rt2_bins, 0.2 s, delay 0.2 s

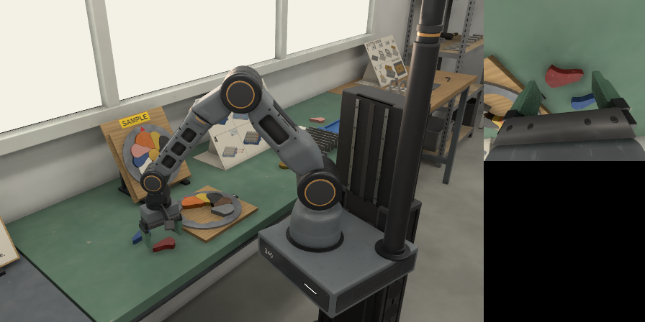R 399 -267 45, 0 -1 -100, 100 5 0, 86. Base. Camera 753 708 755, -49 -76 -43, -84 55 -2

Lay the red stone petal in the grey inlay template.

0 128 127 120 128 128 128 22 128 128 128
